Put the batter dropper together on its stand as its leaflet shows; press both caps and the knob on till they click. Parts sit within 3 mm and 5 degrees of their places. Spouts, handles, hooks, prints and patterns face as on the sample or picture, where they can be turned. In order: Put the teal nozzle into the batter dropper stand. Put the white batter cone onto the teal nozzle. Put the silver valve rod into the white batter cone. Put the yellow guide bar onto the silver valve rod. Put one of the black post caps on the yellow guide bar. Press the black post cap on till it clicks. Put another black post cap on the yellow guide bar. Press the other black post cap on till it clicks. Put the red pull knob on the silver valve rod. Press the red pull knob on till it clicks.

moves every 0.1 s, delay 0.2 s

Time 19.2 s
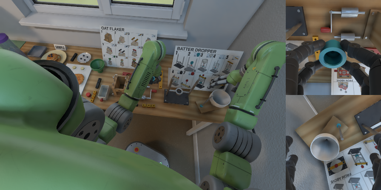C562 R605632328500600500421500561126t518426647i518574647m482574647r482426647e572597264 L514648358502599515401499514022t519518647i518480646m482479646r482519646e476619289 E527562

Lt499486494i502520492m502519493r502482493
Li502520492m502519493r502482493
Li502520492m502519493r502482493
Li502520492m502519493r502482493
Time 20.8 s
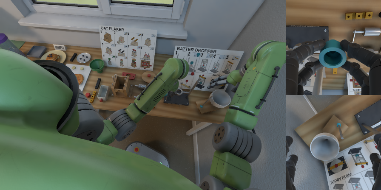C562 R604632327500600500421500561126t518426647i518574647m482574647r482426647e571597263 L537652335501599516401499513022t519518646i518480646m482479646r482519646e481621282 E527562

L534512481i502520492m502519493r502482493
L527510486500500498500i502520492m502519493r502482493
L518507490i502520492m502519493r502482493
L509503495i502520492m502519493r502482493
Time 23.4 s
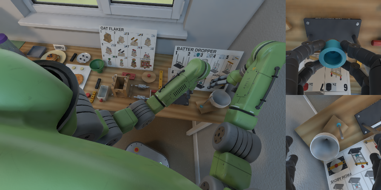C562 R604632327500600500421500561126t518426647i518574647m482574647r482426647e571597263 L560661347502599515401500513022t518518647i518480646m482479646r482519646e498619294 E527562

L500512504i502520492m502520493r502482493
L499512500i502520492m502520493r502482493
L499512499i502520492m502520493r502482493
L499511499i502520492m502520493r502482493
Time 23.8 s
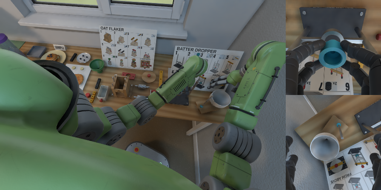C562 R604632327500600500421500561126t518426647i518574647m482574647r482426647e571597263 L561666353502599515401500513022t518518647i518480646m482479646r482519646e500620297 E527562

L499511499i502520492m502520493r502482493
L499510499i502520492m502520493r502482493
L499506499i502520492m502520493r502482493
Li502520492m502520493r502482493
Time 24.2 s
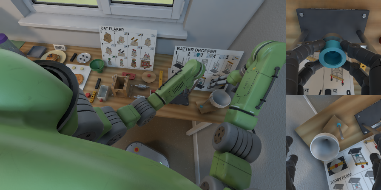C562 R604632327500600500421500561126t518426647i518574647m482574647r482426647e571597263 L561671353502599515401500513022t518518647i518480646m482479646r482519646e499621296 E527562

Li502519493m502520493r502482493
Li502519492m502520493r502482493
Lt500488496i502516495m502516495r502485495
Lt500496498i501506498m501506498r501494498
Lt500501500i500499500m500499500r500501500
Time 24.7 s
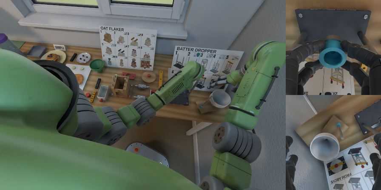C562 R604632327500600500421500561126t518426647i518574647m482574647r482426647e571597263 L561672353502599515401500513022t518518647i518480646m482479646r482519646e499621296 E527562

Li500499500
Lt500501500i500499500m500499500r500501500
Lt500502500i500498500m500498500r500502500
Lt500506500i500495500m500495500r500505500
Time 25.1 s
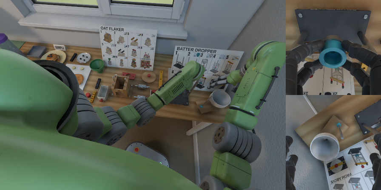C562 R604632327500600500421500561126t518426647i518574647m482574647r482426647e571597263 L561672353502599515401500513026t519520647i518478646m482477647r482521647e499621296 E527562

Lt499512500i500489501m500490500r500510500
Lt500509500i500488501r500508500
Lt500504500i500495501m500497500r500504500
L499498499i500501500m500501500
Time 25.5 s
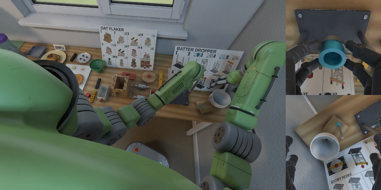C562 R604632327500600500421500561126t518426647i518574647m482574647r482426647e571597263 L561672353502599515401500513046t518530647i518469647m482468647r482529647e499621296 E527562

L499490499t500499500
L499481499m500502500
L498476495
L497476487
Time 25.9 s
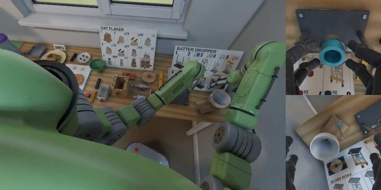C562 R604632327500600500421500561126t518426647i518574647m482574647r482426647e571597263 L561668353502599515401500513045t518530647i518469647m482469647r482530647e499620296 E527562

L496483474
L494492462
L493496457
L494497458
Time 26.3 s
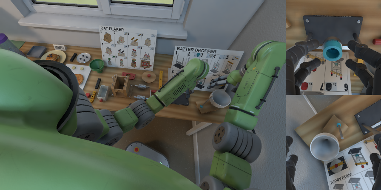C562 R604632327500600500421500561126t518426647i518574647m482574647r482426647e571597263 L559661342502599516401500514045t518530647i518469647m482470647r482530647e496621291 E527562

L495498466
L496499477
L498500488
hold
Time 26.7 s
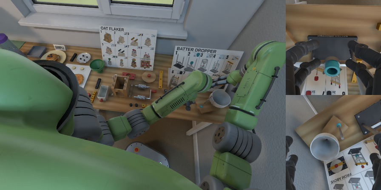C562 R604632327500600500421500561126t518426647i518574647m482574647r482426647e571597264 L558660329502599516401500514045t518530647i518469647m482470647r482530647e492624285 E527562

hold
hold
R503506503 L486498503499500500500t500497500i500502500m500503500r500498500
R509515508e507509510 L472497508498500500500t500497499i500503499m500503499r500497499
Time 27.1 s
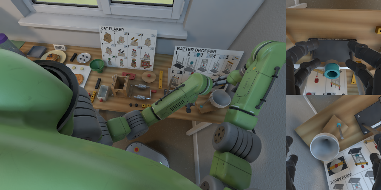C562 R604632327500600500421500561126t518426647i518574647m482574647r482426647e571597263 L557661327502599515401500513045t518530647i518469647m482470647r482530647e492624283 E527562

R516524514e510510513 L459497514496500501500t500493498i500510498m500510498r500490498
R520531518e512511514 L451497519495500501500t500499500i500501500m500501500r500499500
R523535517501500499500 L449498523495500501500t500495499i500506499m500507499r500494499
R524536514 L449499526496500501500t500501501i500499501m500498501r500502501
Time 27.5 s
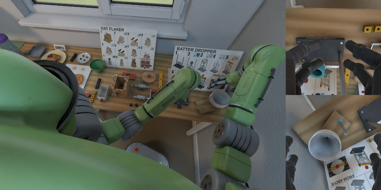C562 R611643333499600499421500561126t518426647i518574647m482574647r482426647e576602269 L542660333502599510401501514033t518525646i518475646m482476646r482524646e483624283 E527562

R523534510 L453498531496500501500i500499501
R521532506 L457498535495499502500e494489515
R516525502 L463498539496500502500e499486522
R511517500 L469497540497500501500e502488527
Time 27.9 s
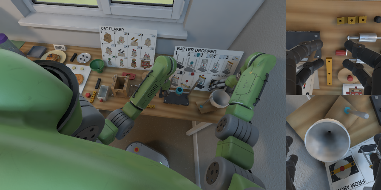C562 R621658338499600499421500561126t518426647i518574647m482574647r482426647e581606273 L521659346501600503401501513035t518525647i518475647m482475646r482525646e476622286 E527562

R505508499 L478496533e503491524
R501501499 L487496523e502494517
L493497511
hold
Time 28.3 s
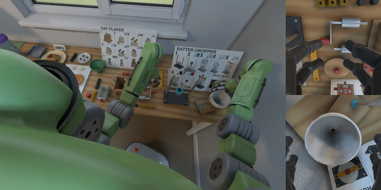C562 R624663338500600500421500561126t518426647i518574647m482574647r482426647e583607273 L512658359501600499401501513035t518526647i518474647m482475647r482526646e476619293 E527562

hold
hold
hold
hold
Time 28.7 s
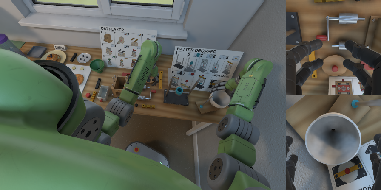C562 R624663338500600500421500561126t518426647i518574647m482574647r482426647e583607273 L511658361500600500401500513035t518526647i518474647m482475647r482526646e477618295 E527562

L500500500
R499499499
L500499499
hold
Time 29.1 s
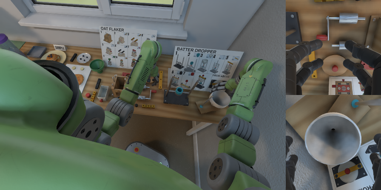C562 R624663338500600500421500561126t518426647i518574647m482574647r482426647e583607273 L511658361500600500401500513035t518526647i518474647m482475647r482526646e477618295 E527562

R499499499
hold
R500503500
R501511500
R502517500
R502519500
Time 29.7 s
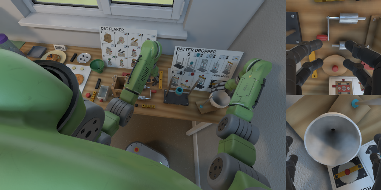C562 R624664339500600500421500561126t518426647i518574647m482574647r482426647e583607273 L511658361500600500401500513035t518526647i518474647m482475647r482526646e477618295 E527562

R500518500
R499513499
R499507499
hold
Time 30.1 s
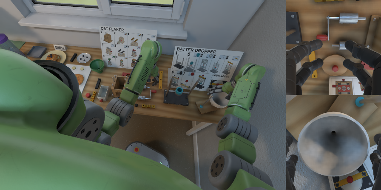C562 R625673339500600500421500561126t518426647i518574647m482574647r482426647e583609274 L511658361500600500401500513035t518526647i518474647m482475647r482526646e477618295 E527562

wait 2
Rt500503500i500497500m500497500r500503500
Rt500505500i500495500m500495500r500505500
hold
Rt500504500i500496500m500496500r500504500
Rt500503500i500496500m500496500r500504500
Rt500503500i500496500m500496500r500504500
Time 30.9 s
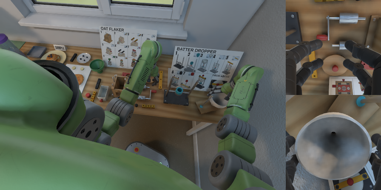C562 R625674339500600500421500561117t518433647i518566647m482566647r482434647e583610274 L511658361500600500401500513035t518526647i518474647m482475647r482526646e477618295 E527562

Rt500503500i500496500m500496500r500504500
Rt500503500i500496500m500496500r500504500
Rt500503500i500496500m500496500r500504500
Rt500503500i500496500m500496500r500504500
Rt500500499i500496500m500501500r500499500
Rt500503501i500495501m500494501r500506501
Rt500508502i500488502m500487502r500514502
Rt500513502i500482502m500481502r500520502
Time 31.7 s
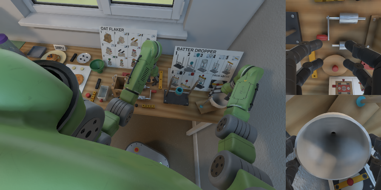C562 R625674339500600500421500561108t518437646i518560647m482562647r482438647e583610274 L511658361500600500401500513035t518526647i518474647m482475647r482526646e477618295 E527562

hold
hold
R499491499
R499481499
R499473499500501500500i500482501
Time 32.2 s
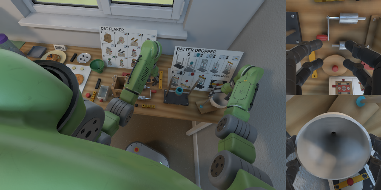C562 R625674339500600500421500561105t519439647i518559647m482560647r482440647e583609273 L511658361500600500401500513035t518526647i518474647m482475647r482526646e477618295 E527562

R498467500500502500500
R496460502500503500500
R492454505500505500500
R487452510500506500500
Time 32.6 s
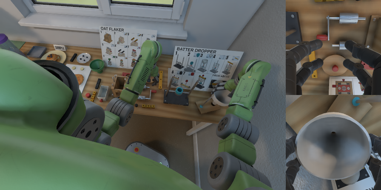C562 R625663339500600500422500562105t519439647i518559647m482560647r482440647e583607274 L511658361500600500401500513035t518526647i518474647m482475647r482526646e477618295 E527562

R483453514500506500500
R478456517499506501500
R474459519499505501500
R470463522500505500500
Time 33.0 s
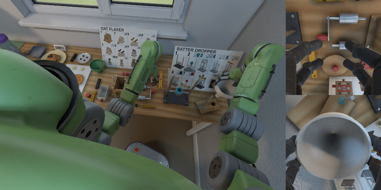C562 R619641344501600501428500569105t519439647i518559647m482560647r482440647e581596279 L511658361500600500401500513035t518526647i518474647m482475647r482526646e477618295 E527562

R467467523500506500500
R464471524500506500500e486474519 Le501501501
R461475524500506500500e484475519 Le501502502
R458480524501505501500e483481519
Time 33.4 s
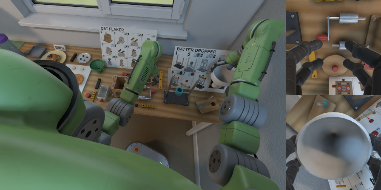C562 R605626355500600500434500575105t519439647i518559647m482560647r482440647e576585287 L511658361500600500401500513035t518526647i518474647m482475647r482526646e477618295 E527562

R456485522501505501500e481483516 Le501502502
R453492517500506500500e478490512
R452500510500506500500e477501508
R455512498501505500500e478516497
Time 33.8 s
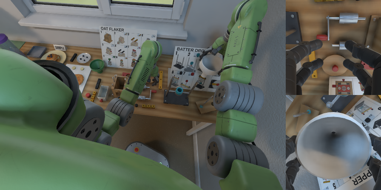C562 R587619365500600500441500581105t519439647i518559647m482560647r482440647e567578293 L511658361500600500401500513035t518526647i518474647m482475647r482526646e477619295 E527562

R459521488501505500500e480523487
R469526481500505501500e485526482
R479528478500503501500e490528481
R488528478
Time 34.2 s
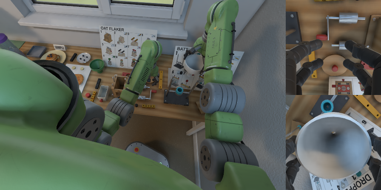C562 R568625364501600500448500585105t519439647i518559647m482560647r482440647e558586289 L511658361500600500401500513035t518526647i518474647m482475647r482526646e477619295 E527562

R493525480
R496520484
R498514488 Le501494501
R499507493
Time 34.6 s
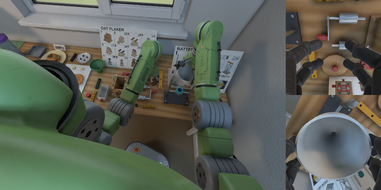C562 R562637356500600501449500586105t519439647i518559647m482560647r482440647e556597281 L511658361500600500401500513035t518526647i518474647m482475647r482526646e477619295 E527562

hold
hold
hold
hold
